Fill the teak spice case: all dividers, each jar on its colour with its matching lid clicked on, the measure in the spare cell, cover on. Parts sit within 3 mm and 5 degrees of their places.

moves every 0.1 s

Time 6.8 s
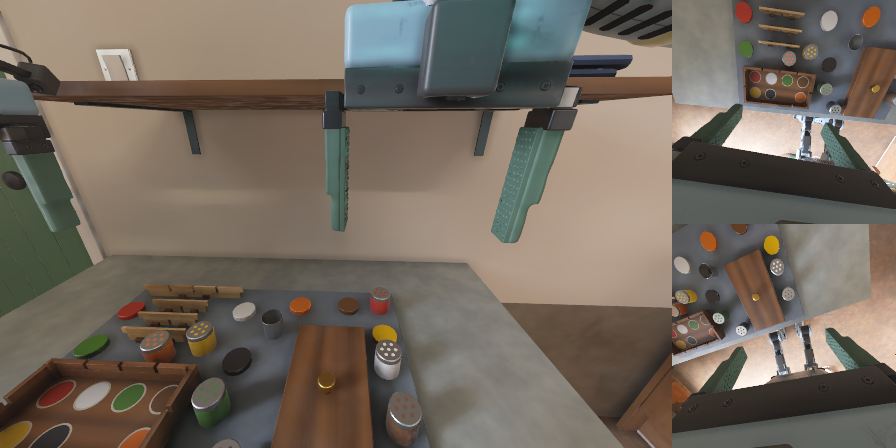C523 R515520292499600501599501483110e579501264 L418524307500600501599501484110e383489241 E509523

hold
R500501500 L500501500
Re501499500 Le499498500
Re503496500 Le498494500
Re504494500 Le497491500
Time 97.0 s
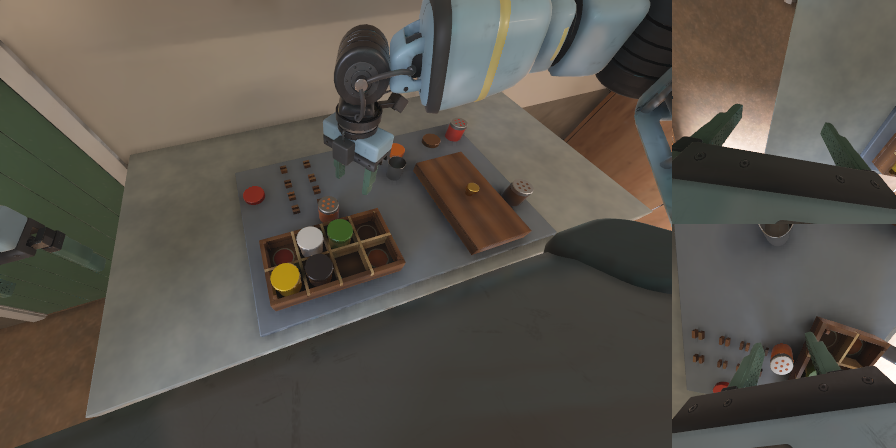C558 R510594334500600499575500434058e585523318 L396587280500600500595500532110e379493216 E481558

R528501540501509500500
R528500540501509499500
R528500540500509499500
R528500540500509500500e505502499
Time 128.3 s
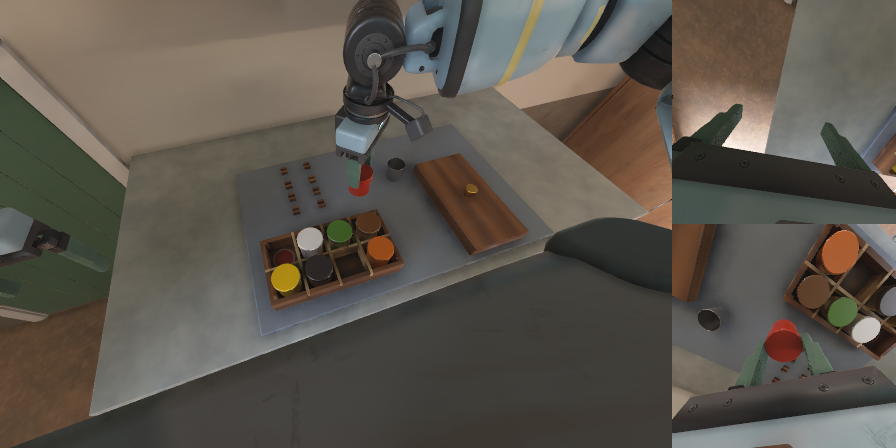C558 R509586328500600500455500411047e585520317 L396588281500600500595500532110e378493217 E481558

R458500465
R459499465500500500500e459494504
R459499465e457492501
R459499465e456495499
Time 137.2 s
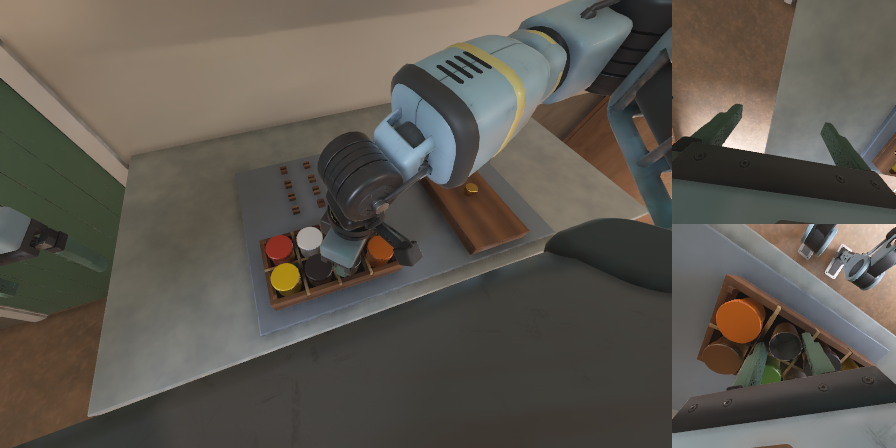C558 R506602294499600501455500411050e575522320 L396587281500600500595500532110e378493217 E481558

hold
hold
R501506498
R501500497
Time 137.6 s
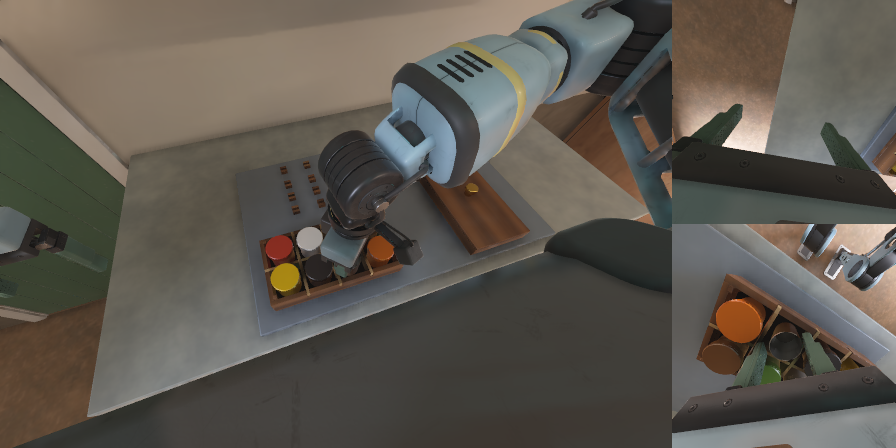C558 R506602293499600500455499411051e575522320 L396587281500600500595500532110e378493217 E481558

R501490497
R503481498500499499487
R513480507501495500500
R526487516500490500500e535494492
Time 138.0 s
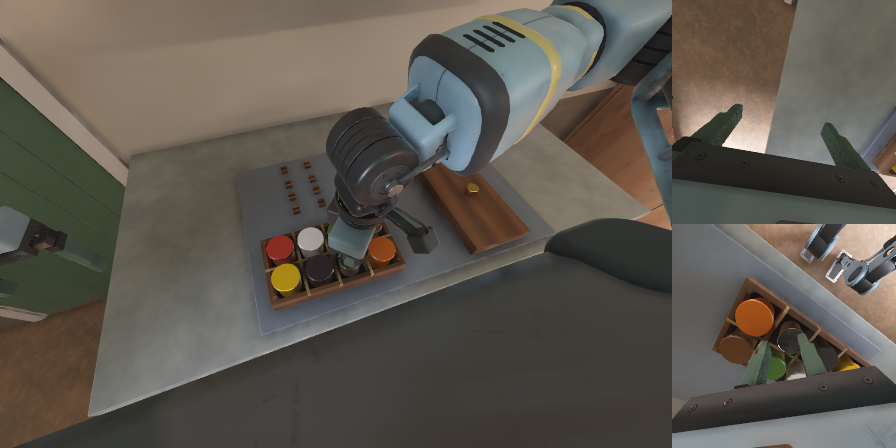C558 R510596295499600501460500408038e579520319 L396588281500600500595500532110e379493217 E481558

R535493522499487499500e544497489
R540498524500487499500
R542500525500487500500
R542500525500487500500
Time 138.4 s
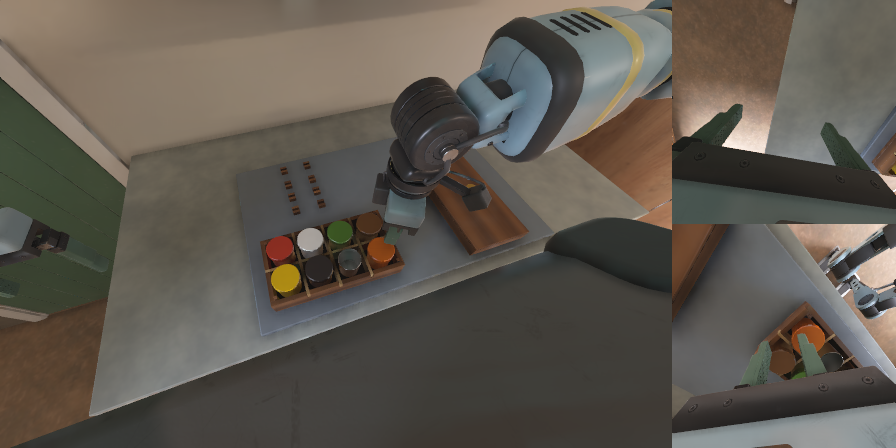C558 R528595306499600500479500402038e600521312 L396588281500600500595500532110e378493217 E481558

R541501525500487500500e543508477
R541500525500487499500e539508476
R541499525500488499500e536509475
R541500525499488500500e531509475
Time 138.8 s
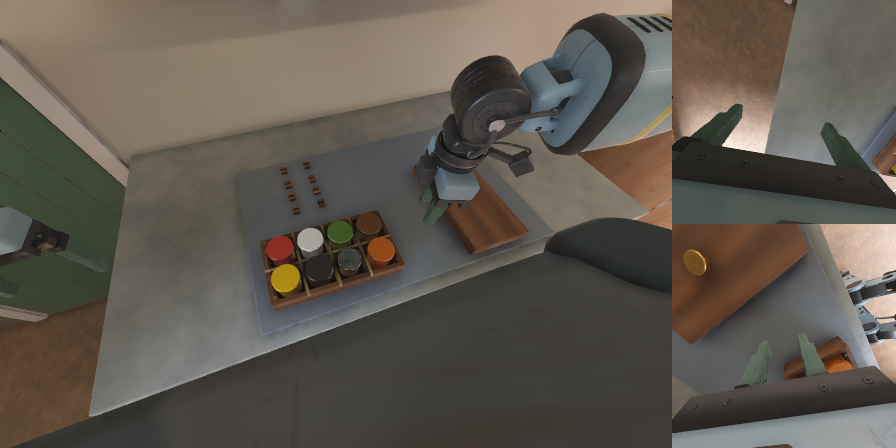C558 R546595317500600500498500400038e619526301 L396588281500600500595500532110e378493217 E481558

R541500526499487500500
R541501525500487500500
R541500525500487500500
R540501524500487500500
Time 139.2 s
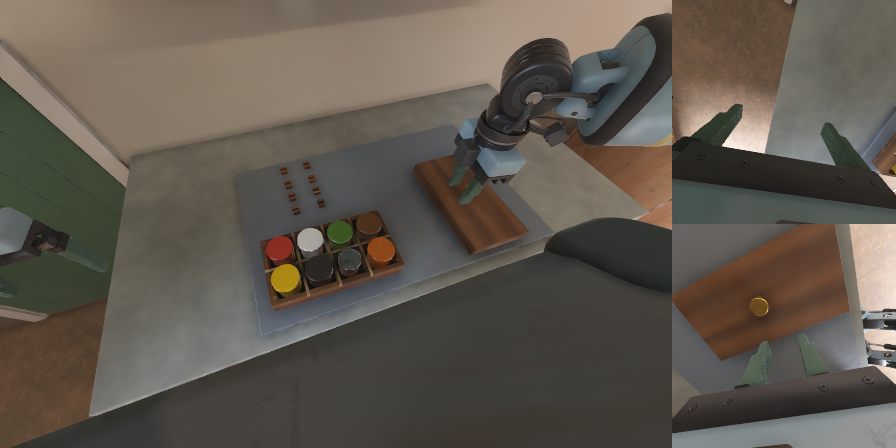C558 R562595328499600500515500401038e630530291 L396588281500600500595500532110e378493217 E481558

R534505521500487499500
R527508517501488499500
R515506509501492500500
R504502503500497500500
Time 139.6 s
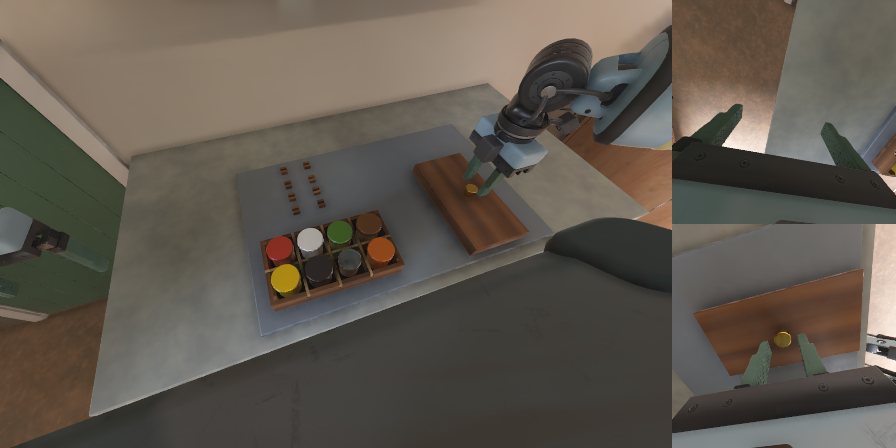C558 R574598335499600500532500405038e634533286 L396588281500600500595500532110e378493217 E481558

hold
R499499500
R500501500
R500509500
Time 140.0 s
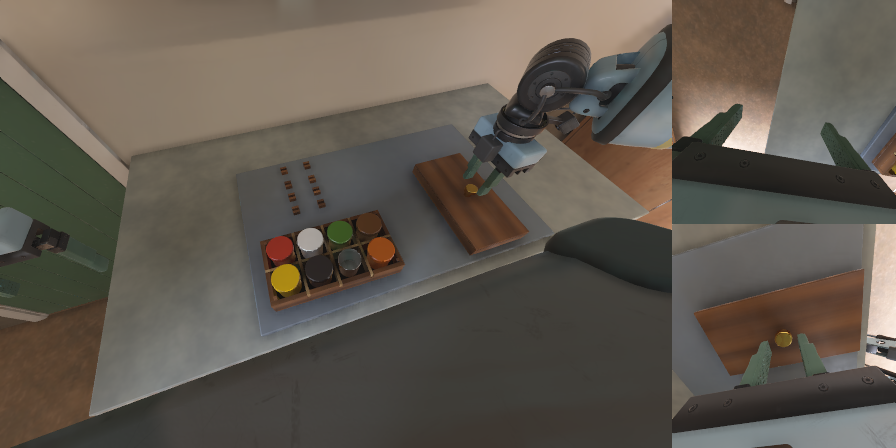C558 R574598335500600500532500405038e634533286 L396588281500600500595500532110e378493217 E481558

R499517501
R499517501
R500512500
R501507499
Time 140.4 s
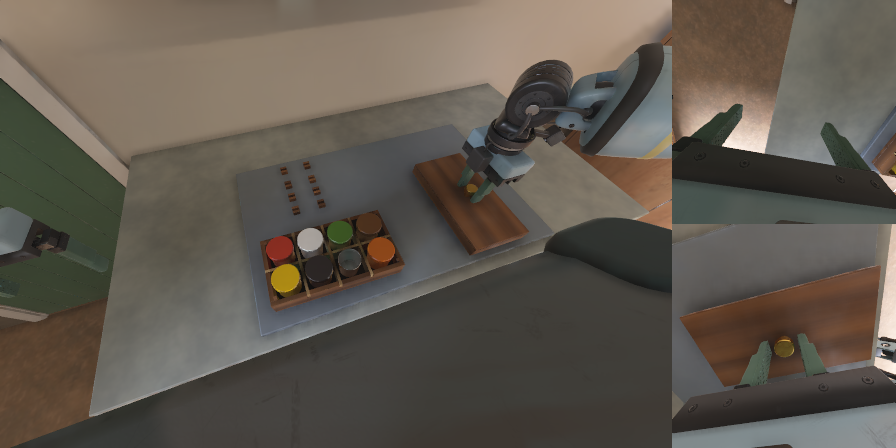C558 R574604335500600500532500405038e633535287 L396588281500600500595500532110e378493217 E481558

R500502500e499497501 Le500500500
hold
R500499500500500500476
hold
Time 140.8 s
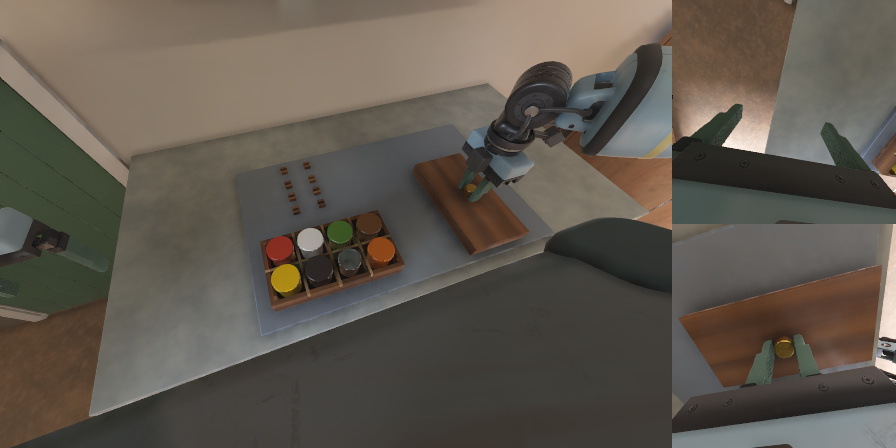C558 R574605335500600500532500405025e633534287 L396588281500600500595500532110e378493217 E481558

hold
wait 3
R500495500
R499487500500499500500
R495475499500490500500
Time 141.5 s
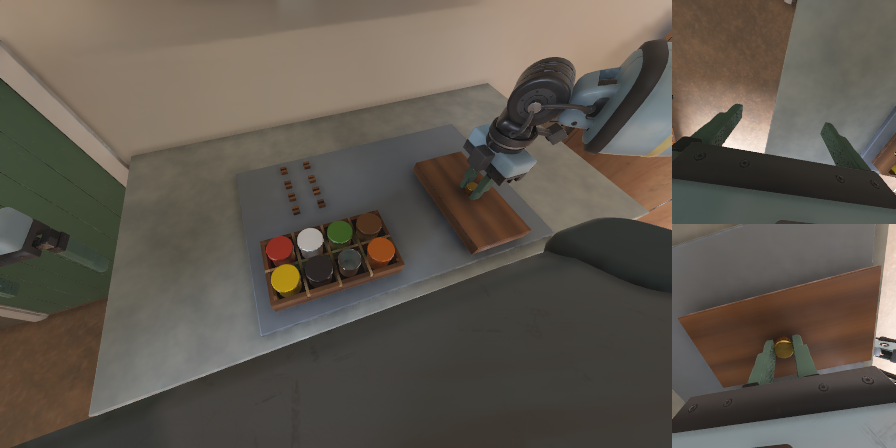C558 R574602335500600500532500405024e633534287 L396588281500600500595500532110e378493217 E481558

R489465496500482500500
R477466491500478500500
R466474486500477500500
R459484484500478500500e481484520
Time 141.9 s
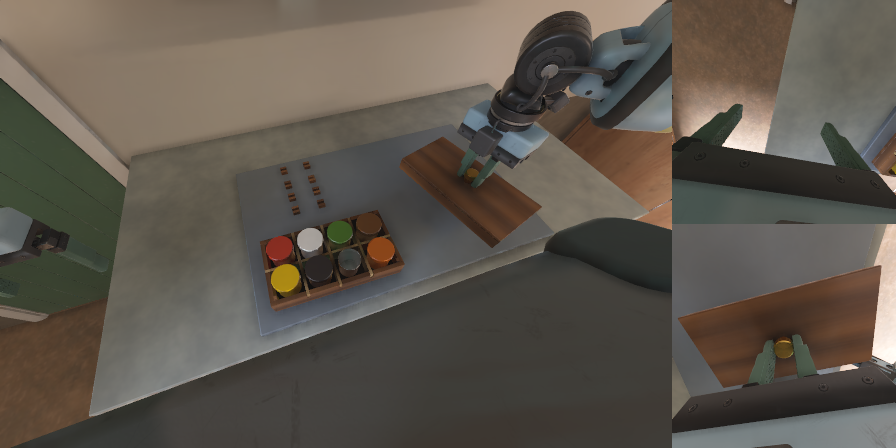C558 R564589331500600500560500420024e630530291 L396588281500600500595500532110e378493217 E481558

R456491483500478500500e476482523
R455496482500478500500e474485524
R455499481500478500500e470488525
R455500482500478501500e467488524
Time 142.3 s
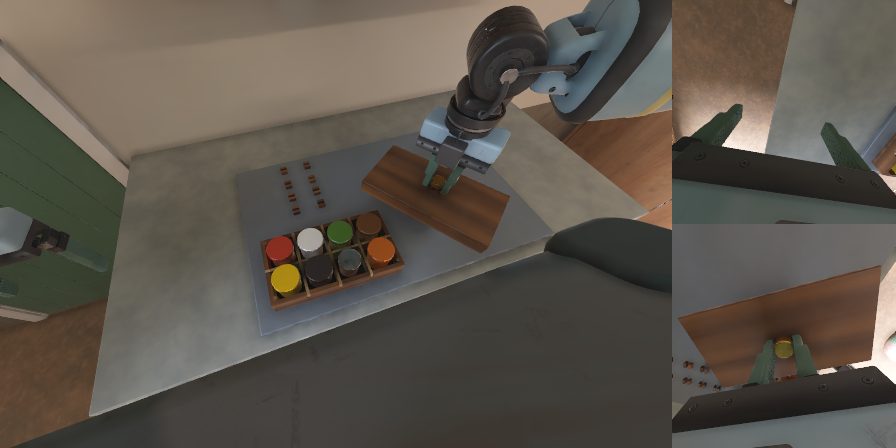C558 R544587323501600500583500445024e618523301 L396588281500600500595500532110e378493217 E481558

R454499482500478501500
R454498482500478500500
R455499482500477500500
R455500482500478500500e456493519
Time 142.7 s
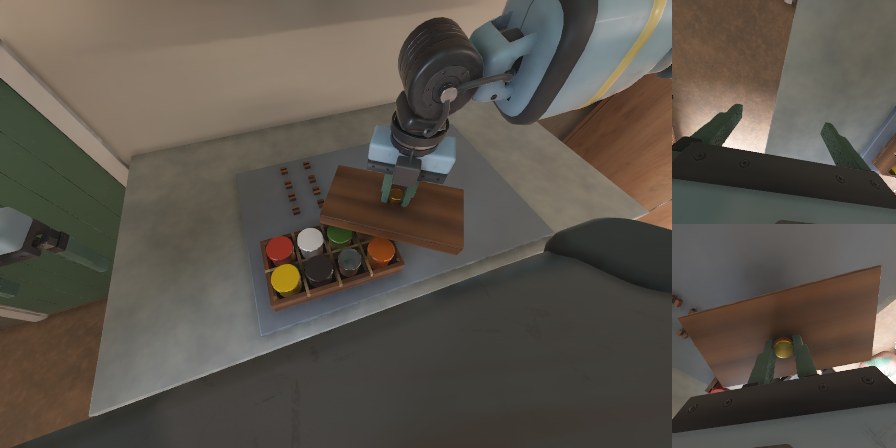C558 R524587315500600500597500477024e600519312 L396588281500600500595500532110e379493217 E481558

R455499483500478500500e454492516
R455499482499478500500e452494513
R456499482499478501500e454498510
R461500484500478501500e459500507
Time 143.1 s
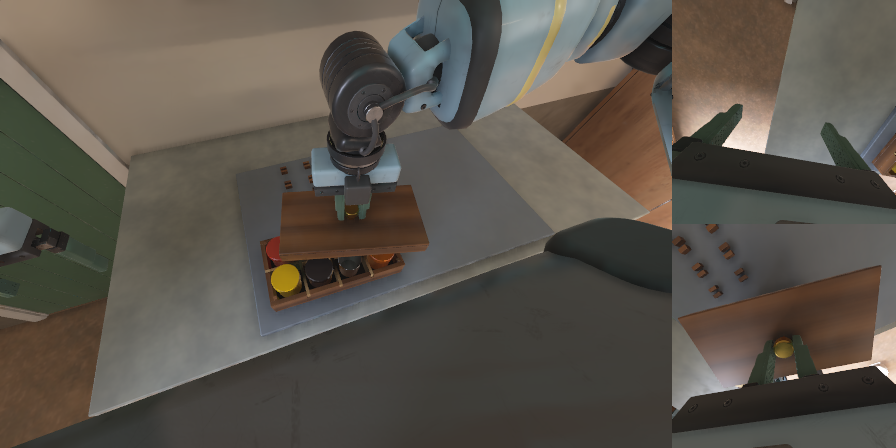C558 R504587307500600500599500511024e579516318 L396588281500600500595500532110e379493217 E481558

R468501487500479501500e464501504
R482501493500487500500
R494499498
hold
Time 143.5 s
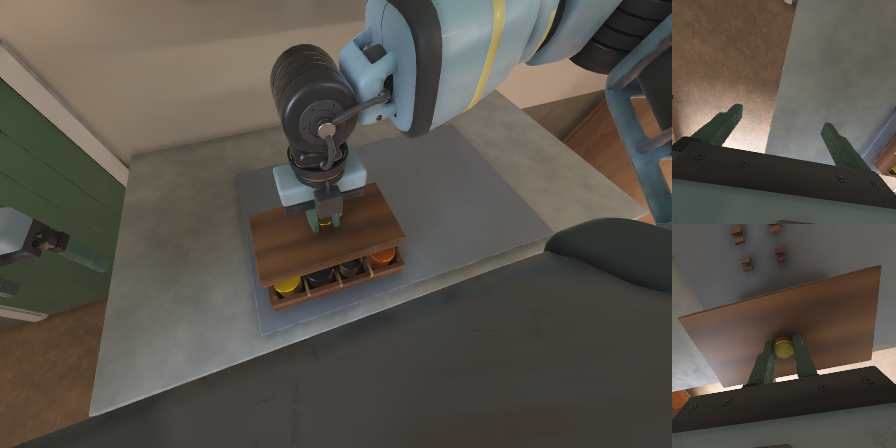C558 R495587303500600500595500531024e569517319 L396588281500600500595500532110e379493217 E481558

hold
hold
hold
R505503489500501501500
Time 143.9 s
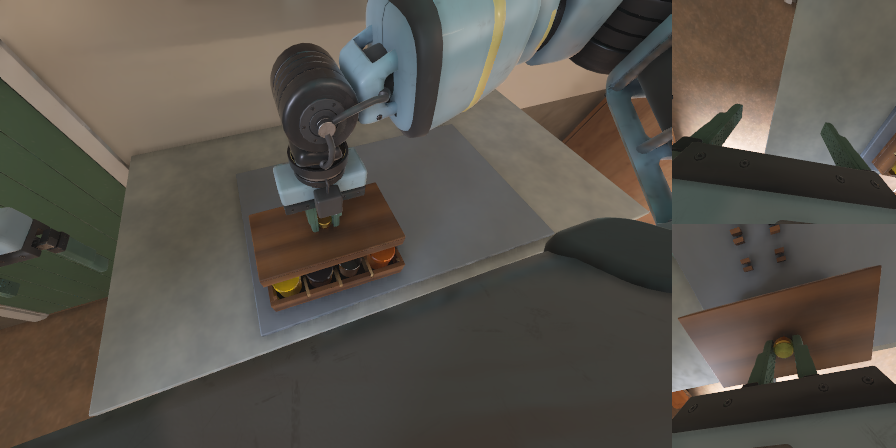C558 R495587302500600500595500531024e569517319 L396588281500600500595500532110e378493217 E481558

R509506479
R507508483500500501500
R502508494
R500508500
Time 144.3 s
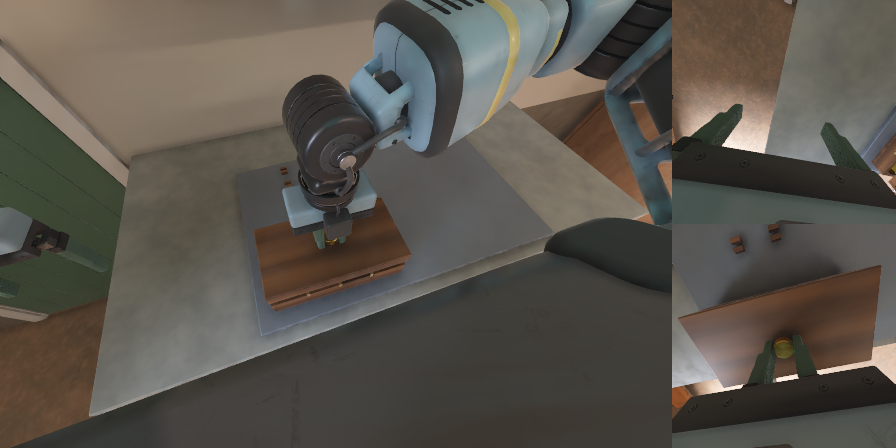C558 R498591297499600500595501530024e571518319 L396588281500600500595500532110e378493217 E481558

R500506501
R500505500
R500505499
R500505500
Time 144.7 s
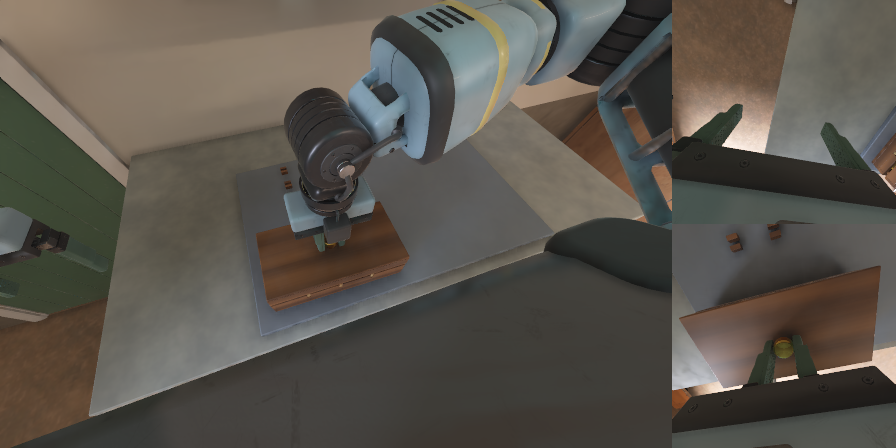C558 R498594297499600500595501530024e570520320 L396588281500600500595500532110e378493217 E481558

R500505500
R500503500
hold
hold
R500499500500500500500
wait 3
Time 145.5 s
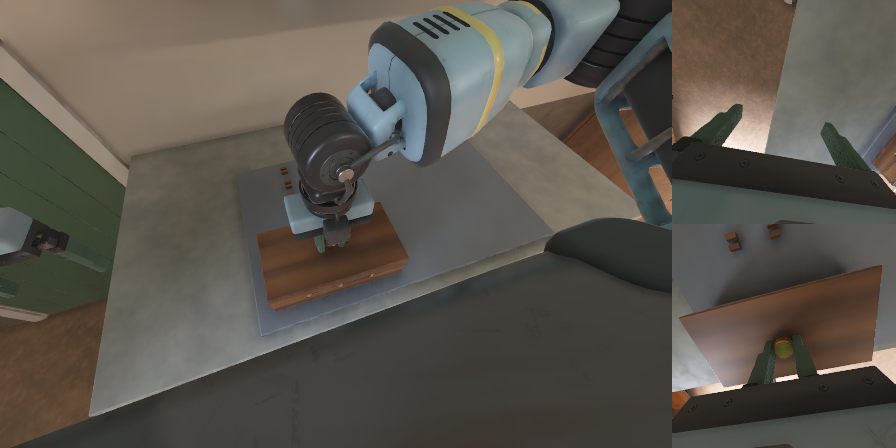C558 R498595297499600500595501530024e570520320 L396588281500600500595500532110e378493217 E481558

R500500500500500500515
hold
hold
hold
R500499500
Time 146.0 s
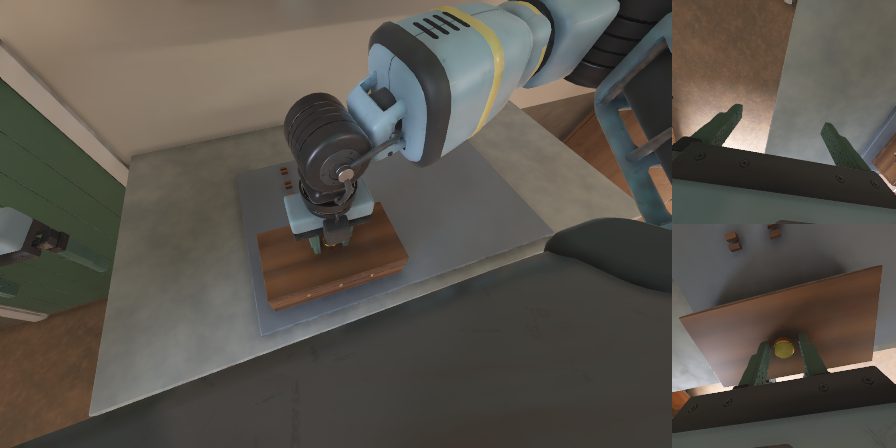C558 R498595297499600500595501530039e570520320 L396588281500600500595500532110e378493217 E481558

R500496500
R501491500
R501487500
R502481500500500500540
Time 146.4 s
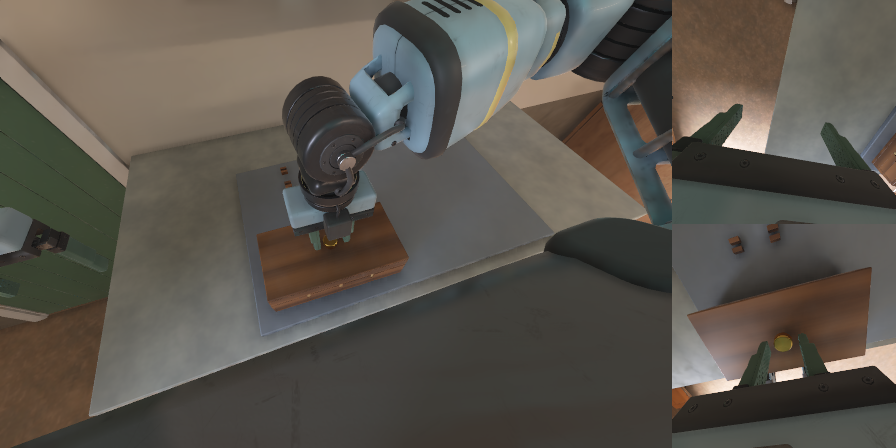C558 R498590297499600500595501530040e571519319 L396588281500600500595500532110e378493217 E481558

R507472502
R518469506
R533479511e540491491
R542490514e549498489
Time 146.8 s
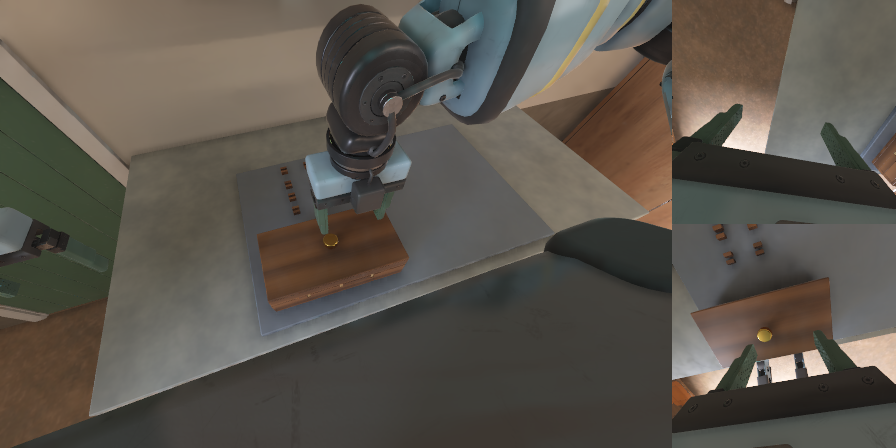C558 R508579301499600500595501530079e582514317 L396588281500600500595500532110e378493217 E481558

R541497513e546506489
R531500510e534505490
R515500505e516501494
Re504501499
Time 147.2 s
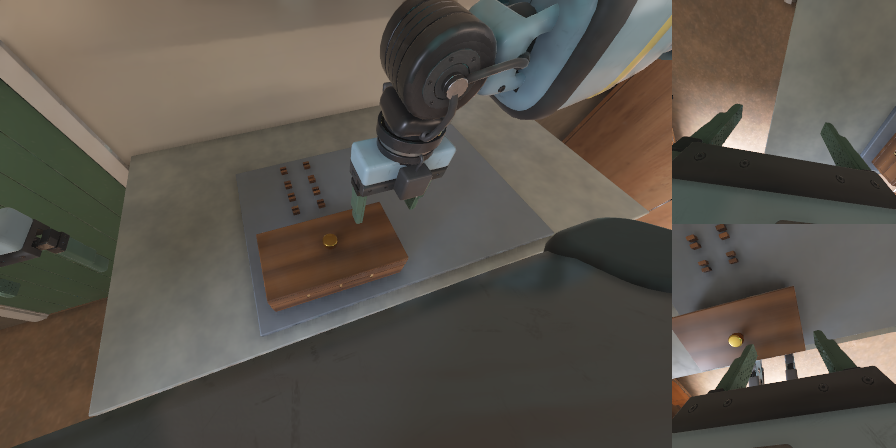C558 R519579304498600500595501530079e596515312 L396588281500600500595500532110e378493217 E481558

hold
hold
hold
hold
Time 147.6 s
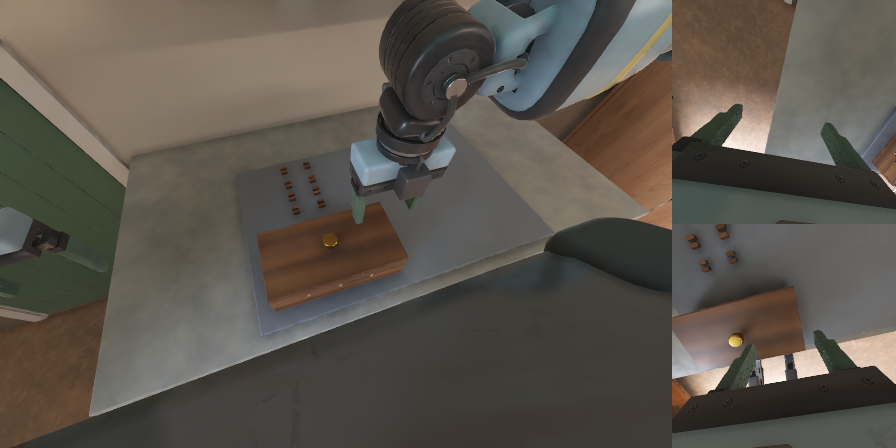C558 R519579304499600500595501530079e596516313 L396588281500600500595500532110e378493217 E481558

hold
hold
hold
hold
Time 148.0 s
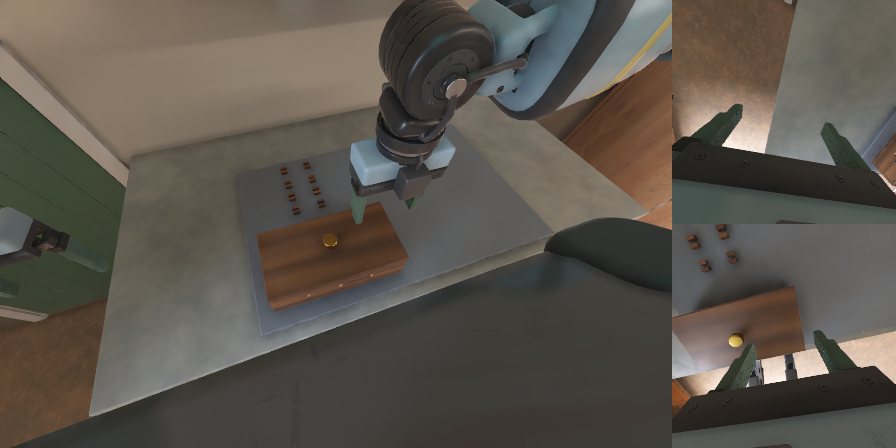C558 R519579304499600500595501530079e596516313 L396588281500600500595500532110e378493217 E481558

done
